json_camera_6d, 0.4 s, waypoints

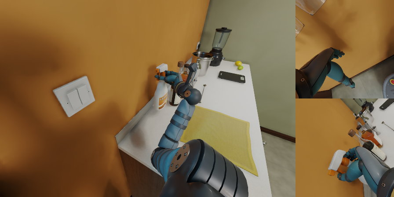R 69 -121 606, -81 -31 50, 59 -38 72, 58, tips 15 9 124, 20 82 125, 4 83 126, -13 86 122, -28 84 109. L -292 599 298, 0 80 61, 85 32 -41, 96, tips 15 12 123, 21 -106 124, 4 -106 125, -13 -107 122, -28 -104 102. Camera 1455, 0 -79 -61
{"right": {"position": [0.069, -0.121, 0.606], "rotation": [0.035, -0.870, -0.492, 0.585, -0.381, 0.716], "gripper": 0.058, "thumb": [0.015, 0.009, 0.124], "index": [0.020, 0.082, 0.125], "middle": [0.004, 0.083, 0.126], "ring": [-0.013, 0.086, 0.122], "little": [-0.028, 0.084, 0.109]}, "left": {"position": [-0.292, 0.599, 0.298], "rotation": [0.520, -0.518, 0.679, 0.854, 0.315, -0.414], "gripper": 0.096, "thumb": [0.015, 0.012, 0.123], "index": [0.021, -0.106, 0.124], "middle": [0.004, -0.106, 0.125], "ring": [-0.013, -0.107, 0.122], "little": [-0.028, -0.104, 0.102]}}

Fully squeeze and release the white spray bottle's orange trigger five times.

{"right": {"position": [0.069, -0.122, 0.605], "rotation": [0.033, -0.868, -0.496, 0.586, -0.385, 0.713], "gripper": 0.043, "thumb": [0.016, 0.017, 0.124], "index": [0.021, 0.078, 0.126], "middle": [0.005, 0.078, 0.125], "ring": [-0.013, 0.085, 0.122], "little": [-0.028, 0.082, 0.109]}, "left": {"position": [-0.293, 0.599, 0.298], "rotation": [0.520, -0.519, 0.678, 0.854, 0.316, -0.413], "gripper": 0.096, "thumb": [0.015, 0.012, 0.123], "index": [0.021, -0.106, 0.124], "middle": [0.004, -0.106, 0.125], "ring": [-0.013, -0.107, 0.122], "little": [-0.028, -0.104, 0.102]}}
